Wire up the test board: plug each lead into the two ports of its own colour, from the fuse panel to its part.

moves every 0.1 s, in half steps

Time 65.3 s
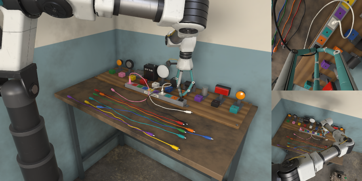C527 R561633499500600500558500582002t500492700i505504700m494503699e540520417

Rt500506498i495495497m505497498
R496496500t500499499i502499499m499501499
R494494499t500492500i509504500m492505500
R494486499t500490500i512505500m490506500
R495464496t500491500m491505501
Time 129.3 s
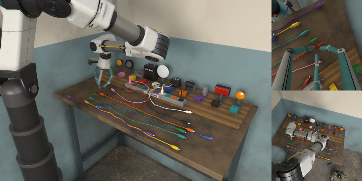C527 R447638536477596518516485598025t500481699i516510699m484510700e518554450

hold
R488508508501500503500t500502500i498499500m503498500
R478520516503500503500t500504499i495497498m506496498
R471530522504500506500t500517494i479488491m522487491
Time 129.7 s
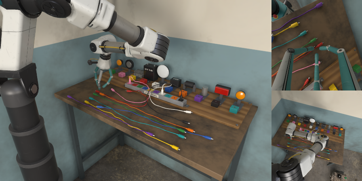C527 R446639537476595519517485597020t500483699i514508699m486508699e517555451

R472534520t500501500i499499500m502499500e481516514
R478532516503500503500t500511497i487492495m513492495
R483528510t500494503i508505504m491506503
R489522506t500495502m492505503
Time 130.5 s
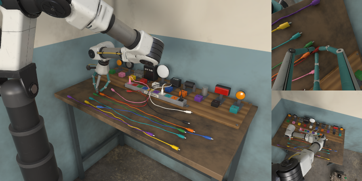C527 R441647540474594520517484597017t500485699i513507699m487507700e513560453

R493508501
R491508505
R489508504
Ri502502503
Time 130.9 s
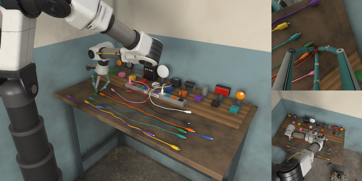C527 R440648541474594521517483597018t500485699i514508699m487507700e512560454

R496506500
hold
Ri499500501
hold
Ri499500501
Rt500502500i499500500m503499500
R499504497501500503500t500504500m505497500
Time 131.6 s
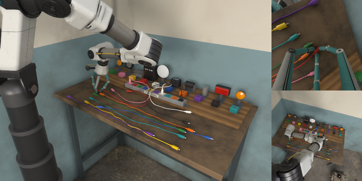C527 R440648542474594521517483597018t500485699i514508700m487507700e512560454

R499504497504500506500
Rt500501500m501499499
R499504497503500503500t500504498i492496498m507496497
Rt500506498i490495497m509495496
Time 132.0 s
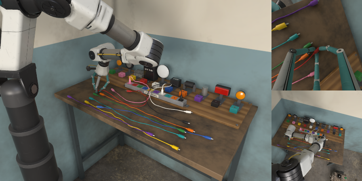C527 R440648542471593523517482597013t500488699i513507699m490506699e513561452

R499500497t500506498
R500486496t500507498i490495497m510494496
R502468494t500508497i489494496m512493495
R505446493t500508497i487493496m513493495
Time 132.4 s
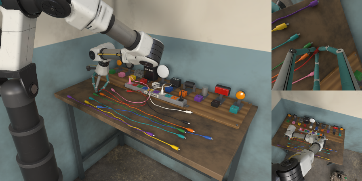C527 R440647541471593523518482597011t500489699i512507699m491505699e513560452

R505432493t500507498i488493496m511494496
R502444494
hold
R499484497
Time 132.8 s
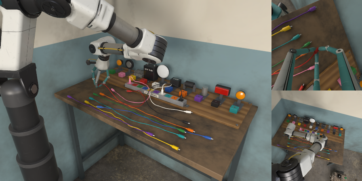C527 R441638541471593523518482597011t500489699i512507699m491505699e516557452

hold
hold
hold
hold
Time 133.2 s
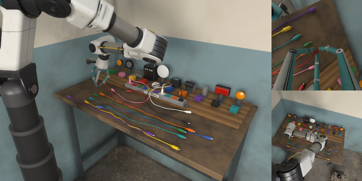C527 R441638541471593523518482597011t500489699i512507699m491505699e516557452

R496496498t500512496i483491493m517491493
R496492498t500515494i480489491m521489491
R496490498t500515494
R498488499m520488490
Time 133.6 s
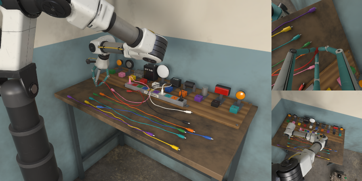C527 R441637541471593523518482597008t500491698i511506699m493505699e516556452

R498488499i479488491
hold
hold
hold
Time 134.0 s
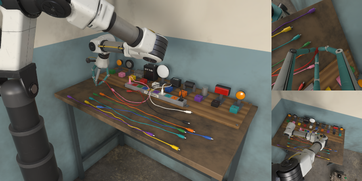C527 R441636541471593523518482597007t500491698i511506699m493505698e516556452

R499496497
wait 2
R506474487t500512496i480490491m518489492
R517452475502498501500
R540436452503492499500t500511496i482490492m517489493
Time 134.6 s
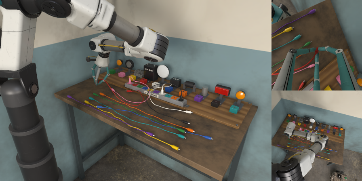C527 R442633540471593523518482597008t500490698i511506699m493505698e518555450

R559436429501486498500
R574444414500476500500t500511496i483491492m516490493
R582454405500468500500
R587462400498462499500
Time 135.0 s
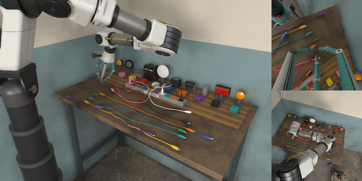C527 R452625528469593521507481598008t500490698i511506698m492505699e528544440

R587468398498462499500t500510496i483491493
R587474398498464499500
R588480396500468500500
R588482396500470500500
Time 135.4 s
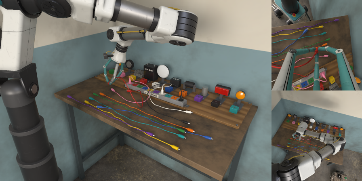C527 R465621514466593515490481598008t500490698i510506698m492504699e537531425

R588484396500470500500
R588488396498472499500
R588490396498472499500i484492493m515491493
R588492396498474499500
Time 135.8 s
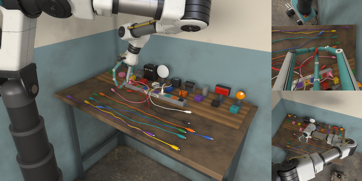C527 R481619495464593509473481594008t500490698i510506698m492504699e540516411

R589494395498474499500
R589496395500476500500
R591498395500476500500
R589500395500476500500e489432441
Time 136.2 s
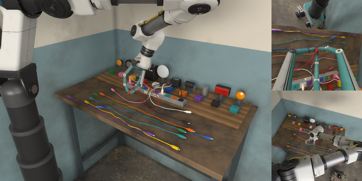C527 R495618479463593504461481590008t500490698i510506698m492504699e540502400

R588500396498476499500
R588502396498478499500
R588504396498478499500
R589506395498478499500
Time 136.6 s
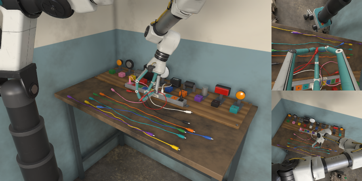C527 R510619462463593499450481585008t500490698i510506698m492504699e538493392

R589506395500478500500
R589506395500478500500
R589508395501480498500
R588508396499480497500
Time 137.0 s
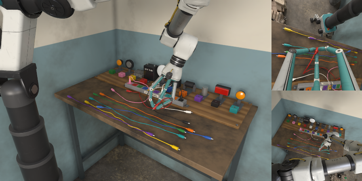C527 R524621446463593495441481578008t500490698i510506698m492504699e536486387

R588510396499480497500
R586512398498480499500
R582512400500482500500
R576512411
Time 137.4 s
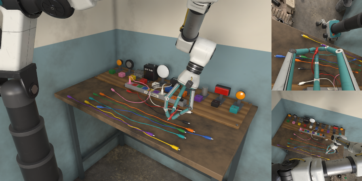C527 R538623430464593491433481572008t500490698i510506698m492504699e534484384

R567510420
R555508432t500511496i484491493m517491492
R543506447499498497500
R527504464
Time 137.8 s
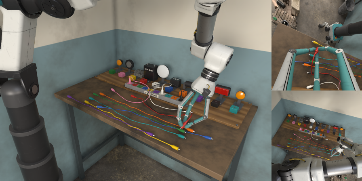C527 R548625418464593490431481570008t500490698i511505698m493504698e534484383

R514500482
hold
hold
hold
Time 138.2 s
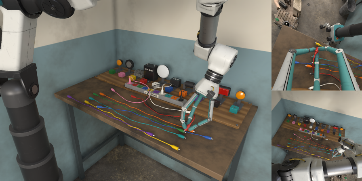C527 R550625416465593490430482569008t500490698i511505698m493505698e534484383

hold
hold
hold
R495498502
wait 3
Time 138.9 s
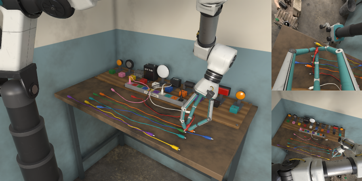C527 R550625416465593490430482569008t500490698i511505698m493505698e534484383

R498498499
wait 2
R488484519499508497500t500514495i480490492m520488491
R477472542497516492500t500515495i479489491m520488490
R462464573496526485500m521488490
R449466598493534480500e498486506
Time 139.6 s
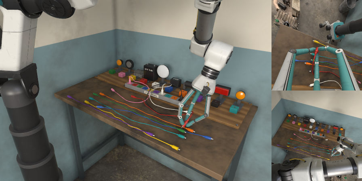C527 R548622421468594491435485574007t500490698i511505698m493504698e533481383

R439470615492538479500e503498512
R436472627492538479500
R434476633493538480500
R433480635495536481500
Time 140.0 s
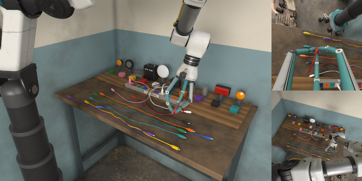C527 R540618440477597492449496586007t500490698i511505698m493505698e534481385

R433482635495534482500
R435484635495532482500
R435486635495532482500
R437488636495532482500
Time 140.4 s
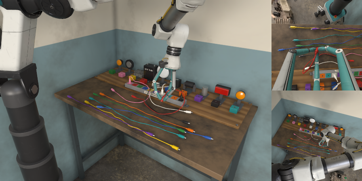C527 R530616461485599491465503594007t500490698i511505698m493505698e538490393

R437488636496532483500
R437488636496532483500
R437490636495532482500
R439490637495532482500
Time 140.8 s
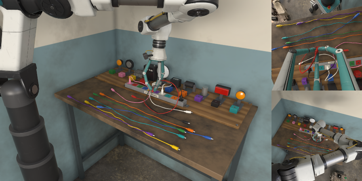C527 R522615480492599491480507598007t500490698i511505698m493505698e541508405

R439492637495532482500
R439492637495534481500e470622635
R439496637493536480500e456610647
R440496640492536477500
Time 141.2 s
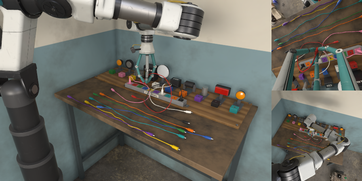C527 R513615504500599487501513599007t500490698i511505698m493505698e537529426

R441498638492538477500
R443500637493540475500
R447502628491544475500
R454504617491544475500t500516494i477488490m522487489e413524646
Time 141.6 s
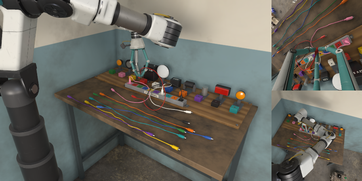C527 R505615526509598481524516596007t500490698i511505698m493505698e525541451

R460506603491544475500t500519492i474486487m525485487e417504632
R468508589492544473500t500515494i479489490m521488490e423484619
R475510574492544473500t500514495e424480605
R482512562493542475500e424486591
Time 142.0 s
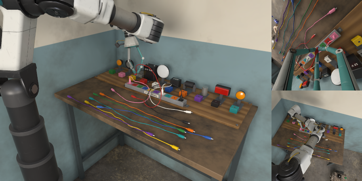C527 R500617540516595473549516586007t500491697i511506698m493505698e512541471

R488520549495530481500e433496569
R493526536498518488500
R497522523
hold
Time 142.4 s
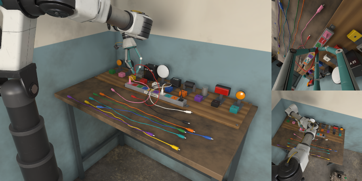C527 R499620547520593468561514578007t500491698i511506698m493505698e503541480

hold
hold
hold
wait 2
R498496495
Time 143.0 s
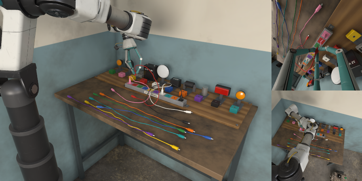C527 R499621548520593468561513578007t500491698i511506698m493505698e502541481

hold
hold
hold
hold
R490502489
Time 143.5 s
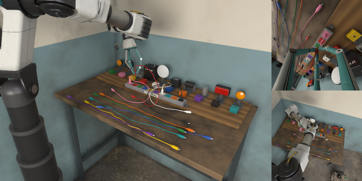C527 R499621548520593468561513578007t500491698i511506698m493505698e503541480

R483508484
R478516480
R480524481502500501500
R485528485
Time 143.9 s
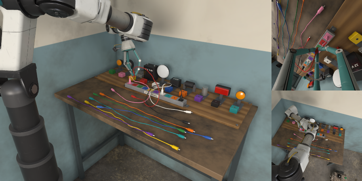C527 R497623545520593469561513578007t500491698i511506698m493505698e503543479

R490532489
R492534492502500501500
R494536498
R498534504504500502500
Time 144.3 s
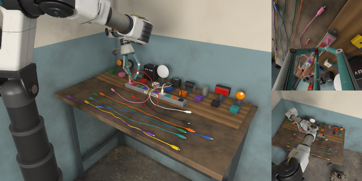C527 R496629544520593469561513578007t500491698i510505698m493505698e503545478

R502530510
R505522518t500516494i478488490m523487489
R508516523t500519492i475486488m526485487
R507512518t500521491i473484486m529484485
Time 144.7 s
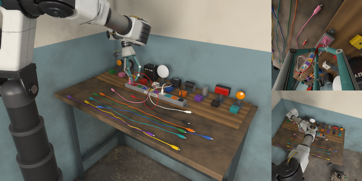C527 R497633547519594471561512578007t500491698i509506698m492504699e501547479

R508512508t500522491i471483485m531483484
R507512499i471483485
R506512496
R503512497
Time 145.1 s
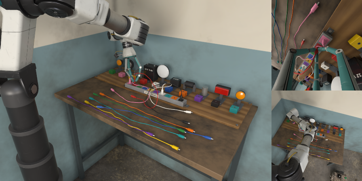C527 R498634548519594471561512578006t500491698i509506698m492503698e500547480

R500512500
R494510498
R493504495t500519493i475485488m527486487
R499502493t500514495i480488491m521489490
